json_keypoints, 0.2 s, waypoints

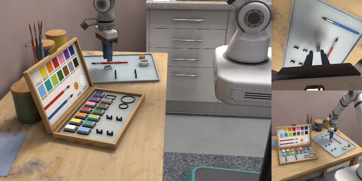R 595 -23 60, -1 0 -100, 64 -77 0, 26. Base. Camera 256 1203 562, 16 -87 -46, -98 -18 -1
{"arm": {"points": [596.0, -22.8, 179.5, 580.5, -5.3, 59.6, 610.0, -40.3, 59.4]}, "base": [0.0, 0.0, 0.000]}

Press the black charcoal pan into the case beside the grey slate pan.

{"arm": {"points": [598.7, -30.0, 164.2, 583.0, -12.6, 44.3, 612.8, -47.4, 44.1]}, "base": [0.1, 0.0, 0.000]}
